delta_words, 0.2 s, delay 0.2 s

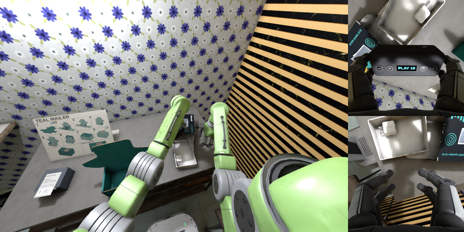R 187 619 413, -13 99 0, 2 0 100, 52, tips 19 -34 147, 18 34 146, -18 34 146, -18 -34 146. L 0 595 463, -12 98 13, -69 1 -72, 126, tips 18 82 141, 18 -81 142, -18 -80 142, -18 83 141. Base. Camera 1576, 0 70 71, 100 0 0

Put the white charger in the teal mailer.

R left 65 down 2 near 2 ccw 3t500500500i500499500m500500500r500500500 L left 41 up 10 away 24 tipaway 1 cw 20 tipleft 1t500480507i500531509m500531508r500466510 B500500500
